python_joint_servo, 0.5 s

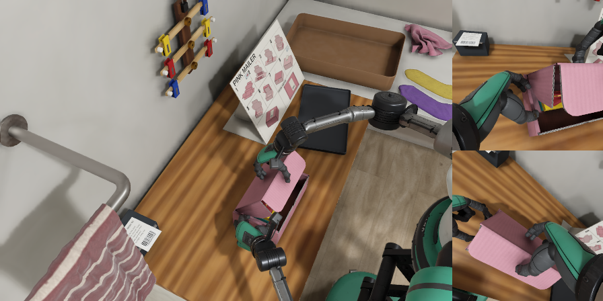R joints 78 27 -69 89 60 -93 56, 526 -57 180, -33 1 -95, 95 -1 -33, 71, tips 15 3 124, 24 90 125, 6 89 125, -10 41 66, -22 39 60. L joints 40 49 -53 106 51 -39 70, 521 69 90, 0 -71 -71, -99 -8 8, 54, tips 17 -12 125, 24 -81 125, 6 -81 125, -10 -40 66, -21 -39 59. Torso joints 295. Base. Camera 290 599 1195, 32 -53 -79, -87 -48 -4
right.servo_j([1.363, 0.471, -1.200, 1.554, 1.049, -1.625, 0.977])
right.gripper.move(0.071)
right.move_thumb(0.015, 0.003, 0.124)
right.move_index(0.024, 0.090, 0.125)
right.move_middle(0.006, 0.089, 0.125)
right.move_ring(-0.010, 0.041, 0.066)
right.move_little(-0.022, 0.039, 0.060)
left.servo_j([0.699, 0.848, -0.923, 1.843, 0.891, -0.685, 1.218])
left.gripper.move(0.054)
left.move_thumb(0.017, -0.012, 0.125)
left.move_index(0.024, -0.081, 0.125)
left.move_middle(0.006, -0.081, 0.125)
left.move_ring(-0.010, -0.040, 0.066)
left.move_little(-0.021, -0.039, 0.059)
torso.move(0.295)
base.move(0.000, 0.000, 0.000)

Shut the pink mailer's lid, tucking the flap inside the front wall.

right.servo_j([1.291, 0.579, -1.254, 1.800, 0.816, -1.513, 1.129])
right.gripper.move(0.059)
right.move_thumb(0.015, 0.012, 0.124)
right.move_index(0.024, 0.085, 0.125)
right.move_middle(0.006, 0.086, 0.125)
right.move_ring(-0.010, 0.041, 0.064)
right.move_little(-0.021, 0.039, 0.058)
left.servo_j([0.699, 0.835, -0.936, 1.822, 0.895, -0.685, 1.202])
left.gripper.move(0.039)
left.move_thumb(0.006, -0.016, 0.124)
left.move_index(0.020, -0.082, 0.125)
left.move_middle(0.009, -0.079, 0.125)
left.move_little(-0.021, -0.040, 0.059)
